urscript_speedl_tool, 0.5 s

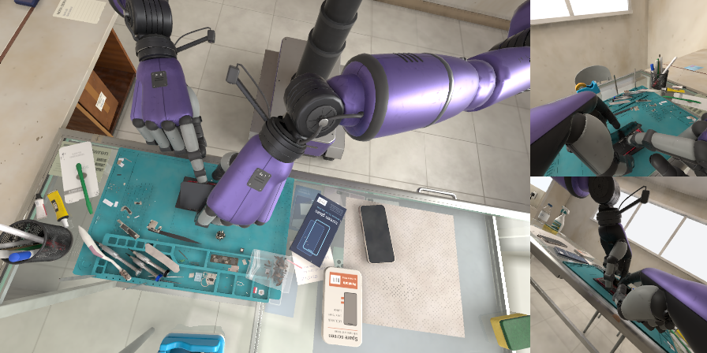R -128 644 265, 16 87 -46, 13 -48 -87, 0, tips 57 137 165, 51 192 212, 9 70 112, -17 66 103, -38 66 95. L -71 606 144, -40 91 13, 31 0 95, 50, tips 26 -29 218, 26 -135 219, 11 -76 130, -17 -71 116, -37 -68 104. Camera 1423, 10 95 30, 99 -11 0

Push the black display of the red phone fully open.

speedl(in_tool([0.000, 0.000, 0.000, 0.00, 0.00, 0.00]), a=5) # right
rq_move(255) # right
set_thumb([0.000, 0.000, 0.000]) # right
set_index([0.000, 0.000, 0.000]) # right
set_middle([0.000, 0.000, 0.000]) # right
set_ring([0.000, 0.000, 0.000]) # right
set_little([0.000, 0.000, 0.000]) # right
speedl(in_tool([-0.051, -0.002, -0.054, 0.21, -0.01, -0.13]), a=5) # left
rq_move(179) # left
set_thumb([0.000, 0.000, 0.000]) # left
set_index([0.000, 0.000, 0.000]) # left
set_middle([0.000, 0.000, 0.000]) # left
set_ring([0.000, 0.000, 0.000]) # left
set_little([0.000, 0.000, 0.000]) # left
